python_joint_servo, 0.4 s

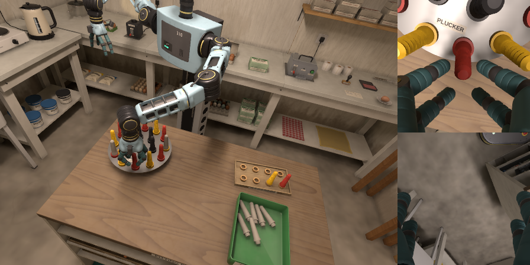R joints 28 120 -24 135 114 -77 -62, 310 -359 267, 0 0 -100, 0 100 0, 112, tips 19 -66 131, 19 66 131, -19 66 131, -19 -66 131. L joints 88 34 -103 60 -84 77 162, 594 261 116, 0 0 -100, -72 69 0, 27, tips 19 21 130, 19 -22 130, -19 -18 130, -19 18 130. Torso joints 793. Base. Camera 892 738 829, -60 -39 -70, -64 76 13
right.servo_j([0.490, 2.098, -0.419, 2.354, 1.994, -1.340, -1.074])
right.gripper.move(0.112)
right.move_thumb(0.019, -0.066, 0.131)
right.move_index(0.019, 0.066, 0.131)
right.move_middle(-0.019, 0.066, 0.131)
right.move_ring(-0.019, -0.066, 0.131)
left.servo_j([1.529, 0.589, -1.799, 1.048, -1.474, 1.336, 2.826])
left.gripper.move(0.027)
left.move_thumb(0.019, 0.021, 0.130)
left.move_index(0.019, -0.022, 0.130)
left.move_middle(-0.019, -0.018, 0.130)
left.move_ring(-0.019, 0.018, 0.130)
torso.move(0.793)
base.move(0.000, 0.000, 0.000)

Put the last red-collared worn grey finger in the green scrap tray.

right.servo_j([0.491, 2.098, -0.421, 2.355, 1.993, -1.339, -1.074])
left.servo_j([1.552, 0.597, -1.793, 1.063, -1.470, 1.358, 2.832])
left.move_index(0.019, -0.022, 0.131)
left.move_middle(-0.019, -0.022, 0.131)
left.move_ring(-0.019, 0.021, 0.131)
